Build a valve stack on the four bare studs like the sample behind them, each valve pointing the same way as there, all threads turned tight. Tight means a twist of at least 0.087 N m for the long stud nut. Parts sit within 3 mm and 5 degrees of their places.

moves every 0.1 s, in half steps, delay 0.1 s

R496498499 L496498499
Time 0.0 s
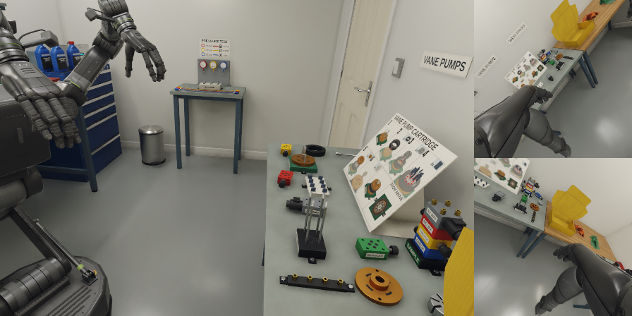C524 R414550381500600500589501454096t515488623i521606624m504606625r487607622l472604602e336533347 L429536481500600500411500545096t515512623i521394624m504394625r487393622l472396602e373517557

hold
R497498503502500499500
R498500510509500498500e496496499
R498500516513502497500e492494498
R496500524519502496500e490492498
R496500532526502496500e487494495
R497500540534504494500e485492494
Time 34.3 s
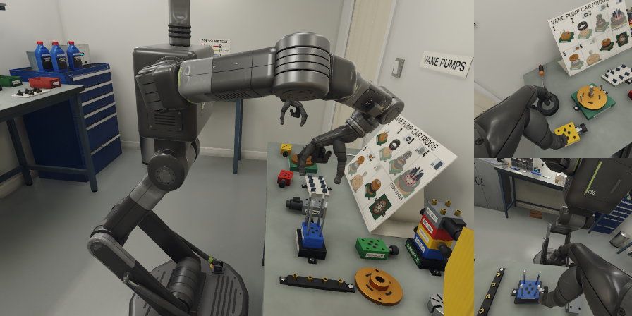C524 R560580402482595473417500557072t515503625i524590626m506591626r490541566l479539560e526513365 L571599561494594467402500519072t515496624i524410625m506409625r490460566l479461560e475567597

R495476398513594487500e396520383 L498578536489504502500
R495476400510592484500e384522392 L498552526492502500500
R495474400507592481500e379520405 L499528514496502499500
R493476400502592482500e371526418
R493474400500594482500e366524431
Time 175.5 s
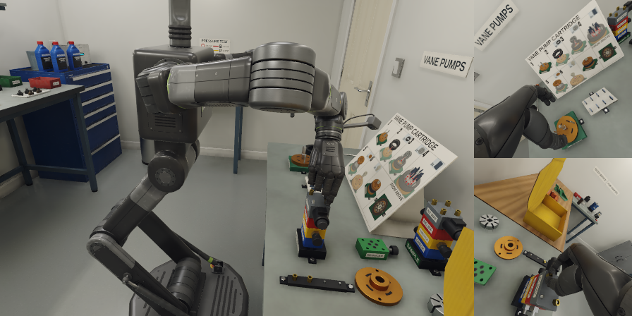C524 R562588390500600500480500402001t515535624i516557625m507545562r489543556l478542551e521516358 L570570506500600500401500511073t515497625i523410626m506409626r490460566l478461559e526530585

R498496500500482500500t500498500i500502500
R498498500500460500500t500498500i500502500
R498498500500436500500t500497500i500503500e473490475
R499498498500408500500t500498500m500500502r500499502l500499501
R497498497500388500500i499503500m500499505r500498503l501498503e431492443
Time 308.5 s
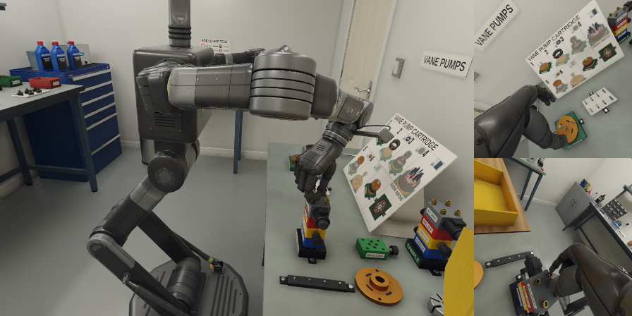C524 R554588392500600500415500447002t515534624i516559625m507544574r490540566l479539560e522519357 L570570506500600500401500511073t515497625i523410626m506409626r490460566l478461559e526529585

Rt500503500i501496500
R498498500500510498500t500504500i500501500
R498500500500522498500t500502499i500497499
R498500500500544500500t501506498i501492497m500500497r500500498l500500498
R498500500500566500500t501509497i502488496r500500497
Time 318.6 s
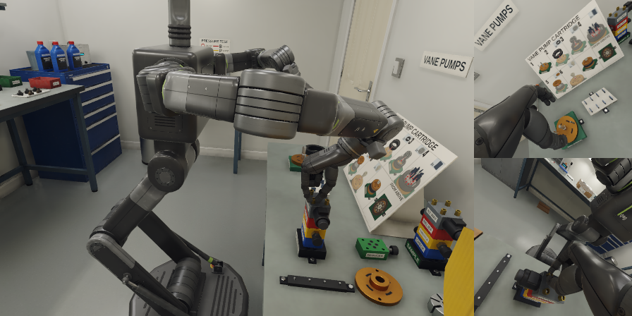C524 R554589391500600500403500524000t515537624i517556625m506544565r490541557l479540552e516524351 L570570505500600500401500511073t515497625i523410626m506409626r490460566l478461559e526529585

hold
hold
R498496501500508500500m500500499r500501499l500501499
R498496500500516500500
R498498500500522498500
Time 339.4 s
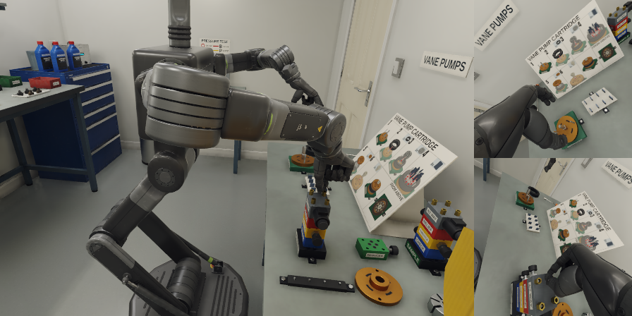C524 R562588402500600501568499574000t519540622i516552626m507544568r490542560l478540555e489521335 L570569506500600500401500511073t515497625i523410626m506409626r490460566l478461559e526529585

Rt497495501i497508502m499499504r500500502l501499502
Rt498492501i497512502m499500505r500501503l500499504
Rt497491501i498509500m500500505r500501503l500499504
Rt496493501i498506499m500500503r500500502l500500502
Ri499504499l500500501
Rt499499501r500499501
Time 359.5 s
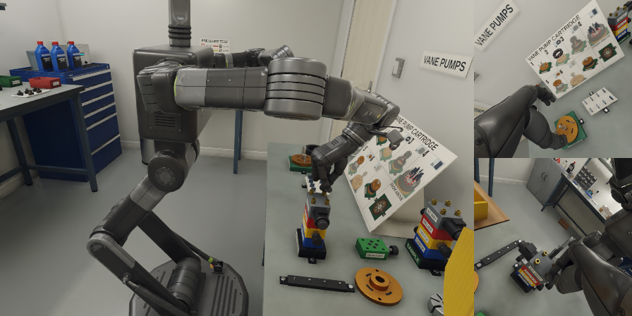C524 R563588401500600500401500488000t509552618i520534618m506544565r490542558l478541553e528521365 L571570506500600500401500511073t515497625i523410626m506409626r490460566l478461559e526529585

R497500497500514500500i503490493m500501498l500501499e497496495
Rr500501498l500501499
Rt509515493i503490493
Ri502490494l500500499
Rm500500499
Rt508506498i501497499m500501497r500501498l500501498
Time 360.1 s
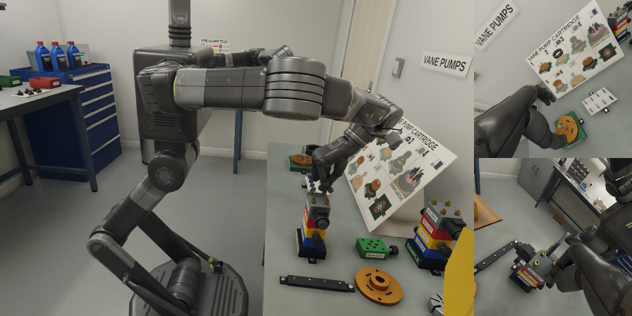C524 R563589401500600500400500495000t509553618i520534618m506545564r490543556l478542551e528521364 L570570506500600500401500511073t515497625i523410626m506409626r490460566l478461559e526529585

Rt507497502i500506503
Rt506490504i499512505r500501498l500501498
Rt506494503i499507503m500499501r500500501l500499501
Rt506494503i499508503m500498503
Rt506489504i498515505m500499505r500498506l501499503
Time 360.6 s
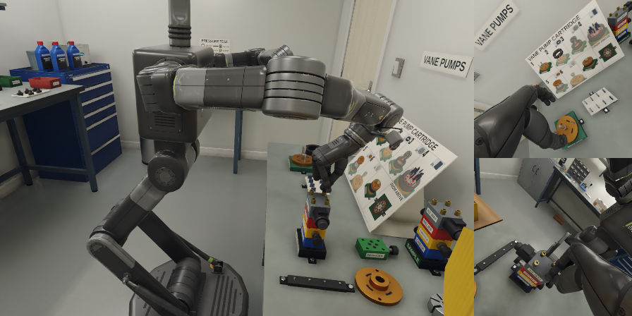C524 R563588401500600500400500495000t508549619i519538621m506546562r490544555l477542550e528521364 L570570506500600500401500511073t515497625i523410626m506409626r490460566l478461559e526529585

Rt505483505i498521506m500499509r500496508l502497508
Rt504482505i497525506m500501508r500498506
Rt506485504i497522505m500500506
Ri497526505m500499504r500500502
Rt506493502i496528504r500500502l500500502
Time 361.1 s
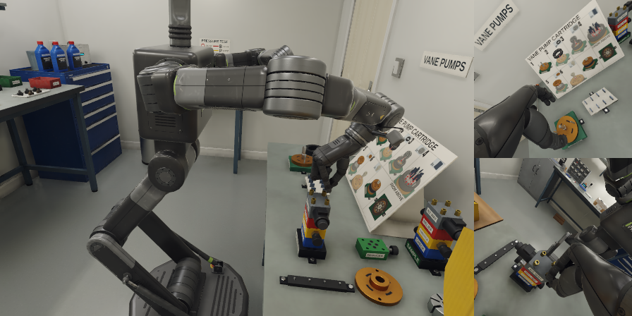C524 R563588400500600500400500495000t509534623i519542621m506545572r490541563l479539558e528520364 L571570506500600500401500511073t515497625i523410626m506409626r490460566l478461559e526529585

Ri495532504r500500502
Rt502500500i494533504r500500502
Ri494531504
Ri498506502
Ri499503502
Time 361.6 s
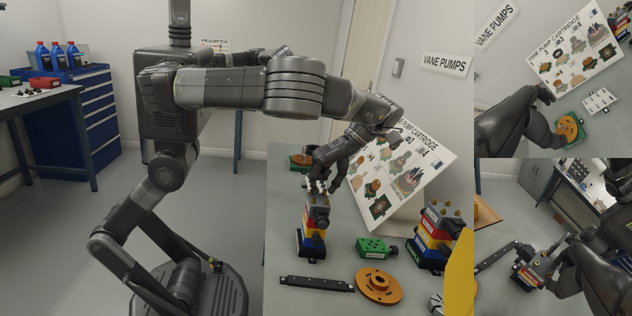C524 R563588400500600500400500495010t515531624i515569623m506543574r490540566l479539560e528521364 L570570506500600500401500511073t515497625i523410626m506409626r490460566l478461559e526529585

R496502501i499502503
R496500501i499501502
R496494501i499501502
R496484501i499500501
R498476501
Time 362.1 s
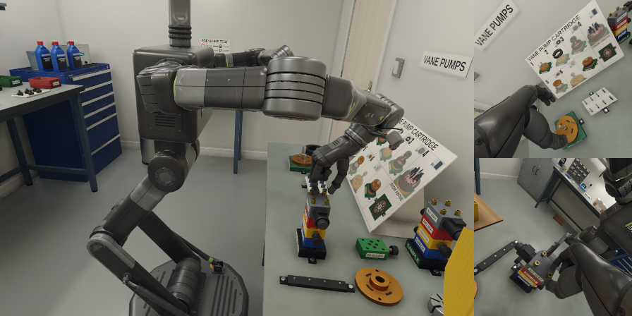C524 R563588400500600500400500495009t515531624i515567626m506543574r490540566l479539560e528521364 L570570506500600500401500511073t515497625i523410626m506409626r490460566l478461559e526529585

R498474501i500497499
R498480500i501496499
Ri501496499
hold
hold
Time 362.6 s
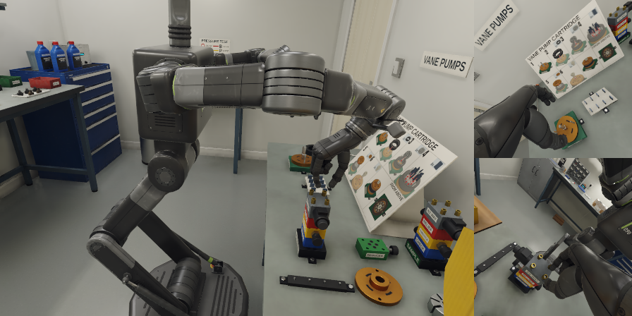C524 R563584401500600500400500495008t515531624i515564626m506543574r490540566l479539560e527519364 L570570506500600500401500511073t515497625i523410626m506409626r490460566l478461559e526529585

R498500500500480500500
R498504500500462500500
R498514500500454500500e512498517
R498524500500460500500
R498524500500474498500
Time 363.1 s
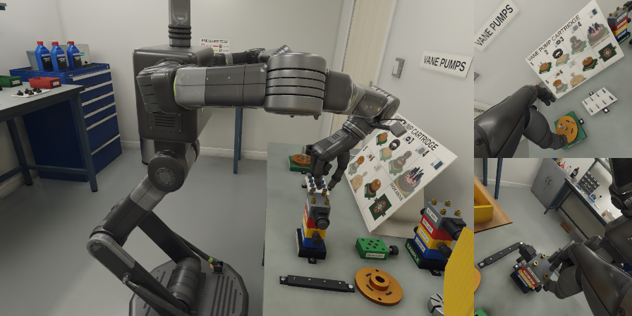C524 R563586400500600500404500473007t515531624i516563626m506543574r490540566l479539560e529519366 L570570506500600500401500511073t515497625i523410626m506409626r490460566l478461559e526529585

R498518500500488498500
R498508500500496500500
R498502500
R498498500500500500500
hold
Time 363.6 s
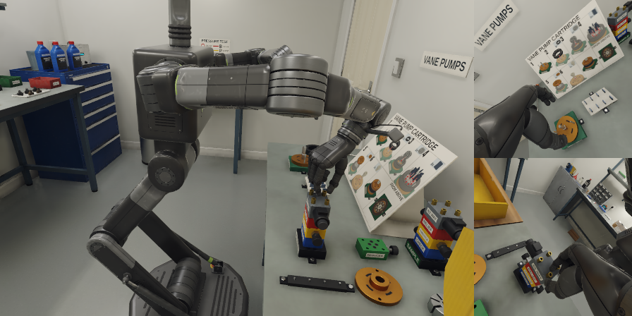C524 R563589401500600500407500464007t515531624i516563626m506543574r490540566l479539560e529520367 L570570506500600500401500511073t515497625i523410626m506409626r490460566l478461559e526529585

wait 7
R498500500500502500500t499503501i500494500
hold
R498500500500504500500t500504500i501493500
R498498500500504500500t500506500i501493500
Rt500506499i500498499
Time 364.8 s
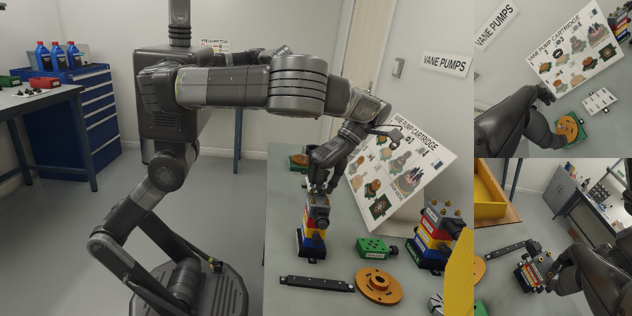C524 R563589401500600500406500466001t515534625i516558626m506543574r490540566l479539560e529520366 L570570506500600500401500511073t515497625i523410626m506409626r490460566l478461559e526529585

Rt501505498i501492497
Rt502516494i503481492m500500498r500500498l500500498
Rt504526488i506470486m500500497r500500497l501500497
Rt504530486i507468483m500500497
Rm500500497r500500497l501501497
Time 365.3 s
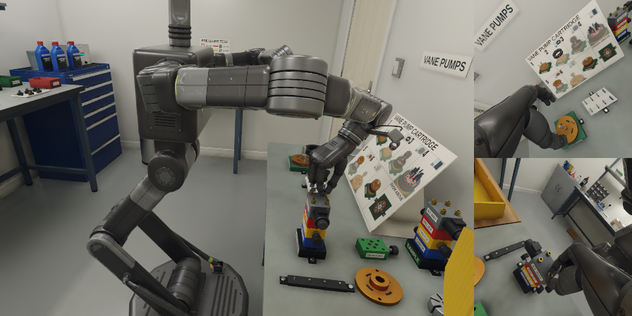C524 R562589400500600500406500467000t515537624i516555626m506543572r490540563l479539557e529520366 L570570506500600500401500511073t515497625i523410626m506409626r490460566l478461559e526529585

Rm500500497r500500497
Rm500500497l500500498
Rm500500497r500500497l500500498
R498498500500504498500
R498498500500514498500m500500497r500501497l500501498
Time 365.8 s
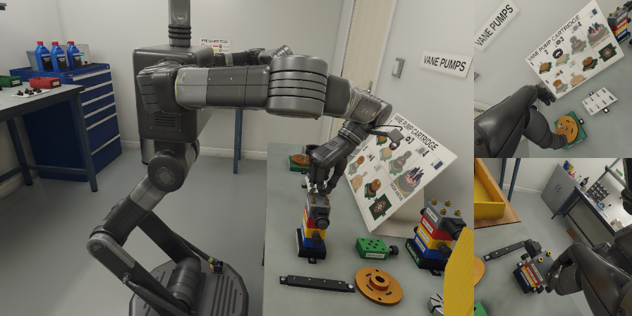C524 R563589400500600500405500467000t515537624i516555626m506544567r490540559l479540554e529520366 L570570506500600500401500511073t515497625i523410626m506409626r490460566l478461559e526529585

R498498500500520498500
R498498500500524500500m500500497l500501498
R498498500500524500500m500501498r499501499
R500498500500524500500
R500498500500522500500
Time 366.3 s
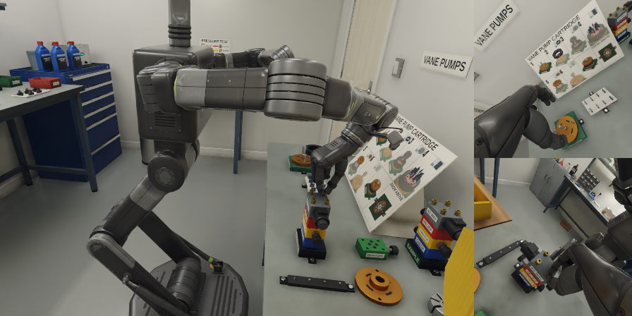C524 R563589400500600500401500485000t513537624i516555626m506545563r490542557l478541551e528522365 L570570505500600500401500511073t515497625i523410626m506409626r490460566l478461559e526529585

R498498500500522500500t507529486m500501499r500501499l500501499e494496492
R498498501500518498500
hold
hold
R500498502502500500500
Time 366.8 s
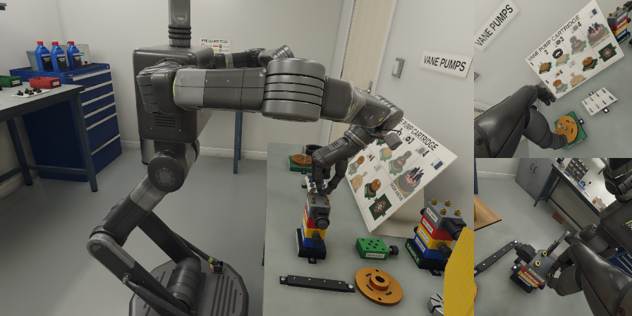C524 R562589400500600500400500497000t511537624i516555626m506546563r490543556l478542551e528521364 L570570505500600500401500511073t515497625i523410626m506409626r490460566l478461559e526529585

Rt509530486i506470484r500501500
hold
hold
R500498502500502498500t510529486
R500498500500504498500
hold
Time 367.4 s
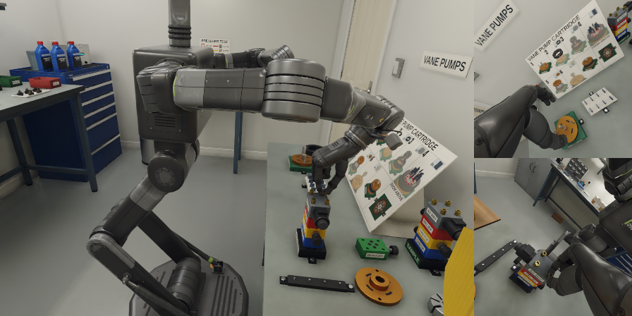C524 R563589400500600500400500499000t512537624i517555626m506546563r490543556l478542550e527521363 L570570506500600500401500511073t515497625i523410626m506409626r490460566l478461559e526529585

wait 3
Rt511529486
hold
hold
R500498500500508500500
R500498500500518500500
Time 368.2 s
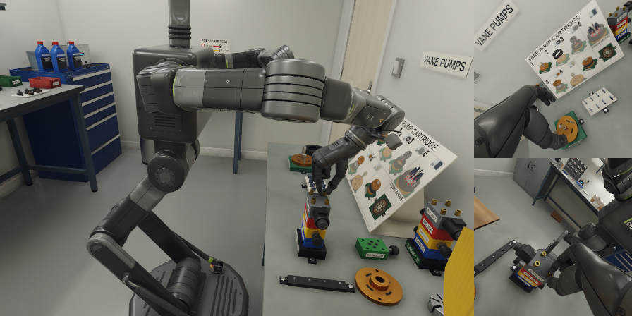C524 R563589400500600500400500500000t513537624i517555626m506546563r490543556l478542550e527522363 L570570506500600500401500511073t515497625i523410626m506409626r490460566l478461559e526529585

R500498500500524500500
R500498500500522498500
R500498500500514498500t512530486
hold
hold
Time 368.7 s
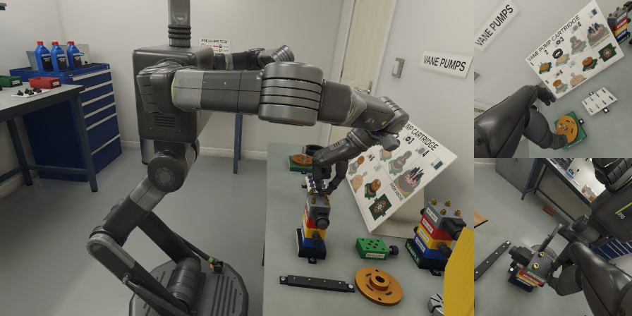C524 R563589400500600500401500514000t512537624i517555626m506546563r490543556l478542550e526522362 L570569505500600500401500511073t515497625i523410626m506409626r490460566l478461559e526529585

hold
hold
R500498500500506500500t513530485
R500498500500512500500
R500498500500516500500
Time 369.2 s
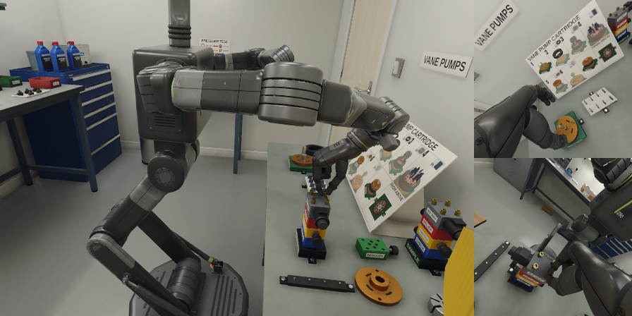C524 R563589400500600500402500517000t513537624i517555626m506546563r490543556l478542550e526523361 L570570506500600500401500511073t515497625i523410626m506409626r490460566l478461559e526529585

R500498500500516498500
R498498500500512498500
Rt514530485i505470484
R500498500
hold
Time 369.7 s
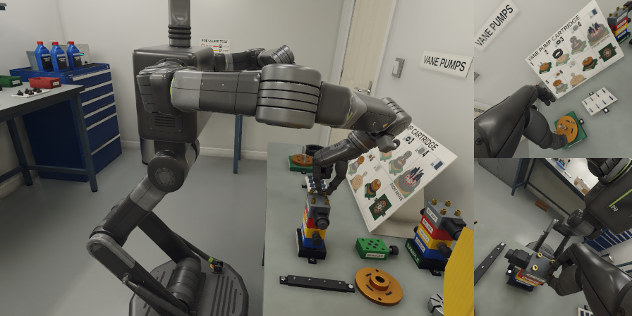C524 R563589400500600500403500525000t513537624i517555626m506546563r490543556l478542550e525523360 L570570506500600500401500511073t515497625i523410626m506409626r490460566l478461559e526529585

hold
R500498500500508500500e498490500
R500498500500516500500e493492494
hold
Rt515530485
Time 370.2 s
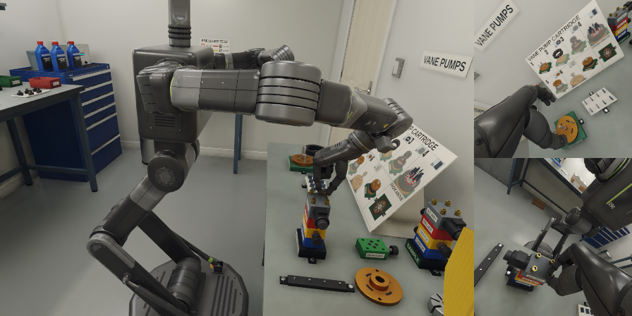C524 R563589400500600500405499531000t513537624i517555626m506546563r490543556l478542550e525522360 L570570506500600500401500511073t515497625i523410626m506409626r490460566l478461559e526529585

R498498500500502498500
hold
hold
hold
R500498500500506500500
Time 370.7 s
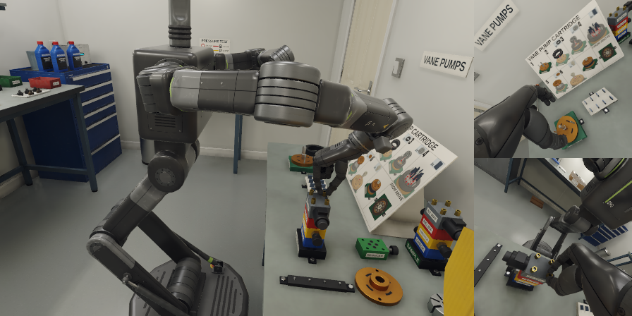C524 R563589401500600500405500532000t513537624i517555626m506546563r490543556l478542550e524522359 L570570506500600500401500511073t515497625i523410626m506409626r490460566l478461559e526529585

R500498500500514500500
R500498498500518500500
R499498498500516498500t516531485i506471485
R499498498500512498500
hold
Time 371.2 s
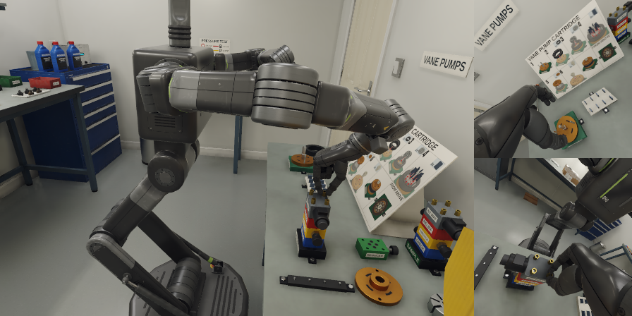C524 R563589400500600500409500541000t513537624i516555626m506546563r490543556l478542550e523522358 L570570506500600500401500511073t515497625i523410626m506409626r490460566l478461559e526529585

hold
Rt511529485i506472486
hold
Rt498526487i505479488
R485498486i504480488
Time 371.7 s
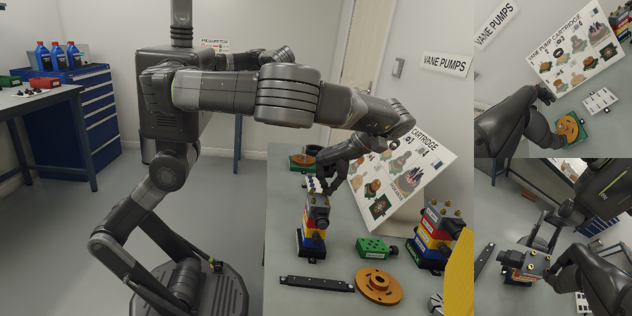C524 R565589402502600501409501542000t524540623i518544622m506546563r490543556l478542550e523522358 L571570506500600500401500511073t515497625i523410626m506409626r490460566l478461559e526529585

R485498486497500503500t496527487
Ri504479488
hold
R495498497500500498500t495528486
Rt495529486i505478487
hold
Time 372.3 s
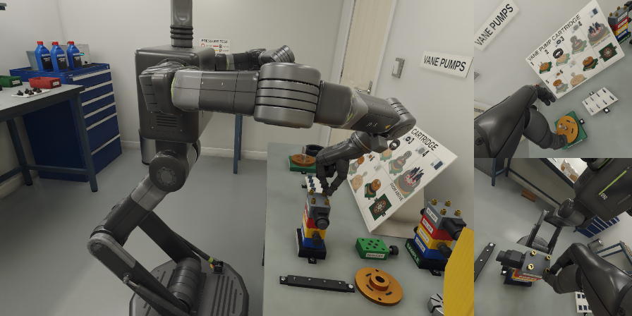C524 R565589402502600501409502542000t525540624i518544623m506546563r490543556l478542550e523522358 L571570506500600500401500511073t515497625i523410626m506409626r490460566l478461559e526529585

R493500494500500502500
R498498500500500500500
hold
hold
Rt494526486i504479487
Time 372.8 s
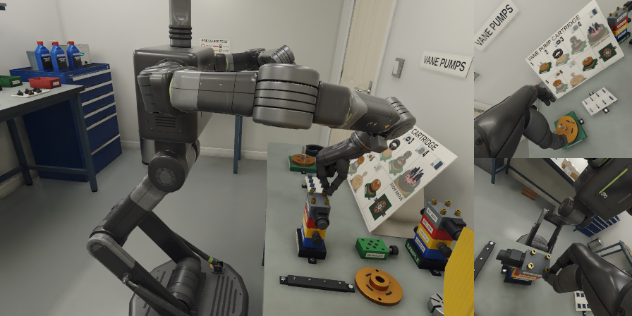C524 R565589402504600502410502543000t526541623i518544623m506546563r490543556l478542550e523523358 L570570505500600500401500511073t515497625i523410626m506409626r490460566l478461559e526529585

Rt495526486i504480487
R498498500500500500500t495525486
Ri503481488
Rt495523487i503482488
Rt495522487i502483488
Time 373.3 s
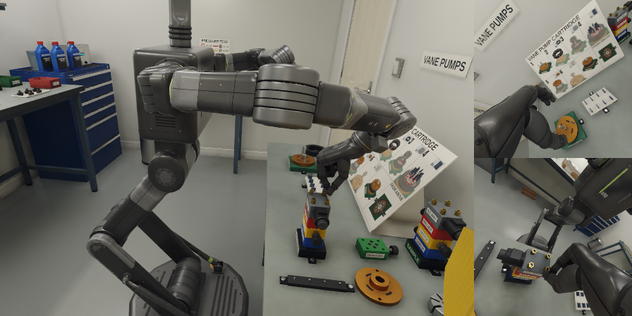C524 R566589402504600502410503543000t527543622i518543622m506546563r490543556l478542550e523523358 L571570506500600500401500511073t515497625i523410626m506409626r490460566l478461559e526529585

Rt497520488
Rt496515491i499489493m500499502r500499501l500499501
Rt494500498i497504501m500498506r500500503l501499503
Rt492486502i494519505m500499507r500498508l501498507
Rt491484503i492526506m500498508r500498505l500498505
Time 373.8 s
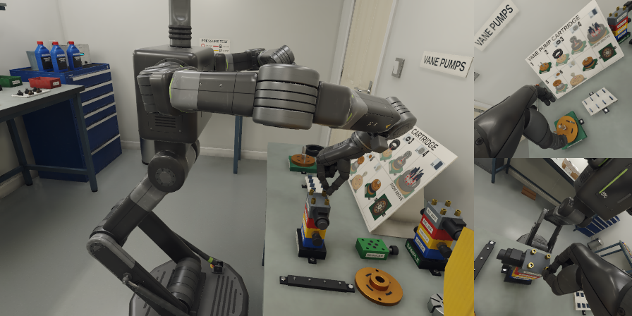C524 R566589402504600502410502543000t529541620i519544621m506544567r490543558l478541553e524523358 L571570506500600500401500511073t515497625i523410626m506409626r490460566l478461559e526529585

Rt493487502i493523505m500500506r500499503l500499502
Rt495494501i495512501m500499503r500500502l500500502
Rt496499501i497503500m500501502
Rt497501501r500500502
Rt498502501r500500502l500500502
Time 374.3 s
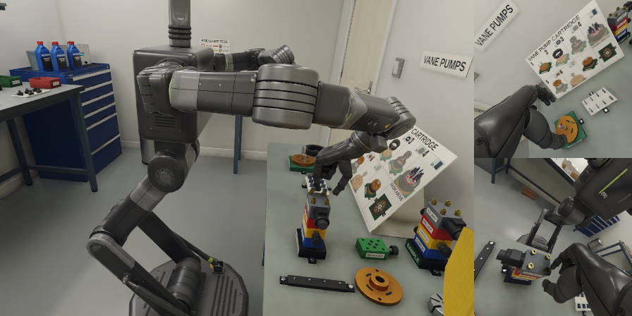C524 R565589402504600502410502543015t517527623i514570628m507544574r490541565l478540558e524523358 L570570506500600500401500511073t515497625i523410626m506409626r490460566l478461559e526529585

hold
R491498496500500502500t499502500r500499501l501500501
R484496490497500505500
R482490488496500507500t499501500
R490482491
R495478497t499501501
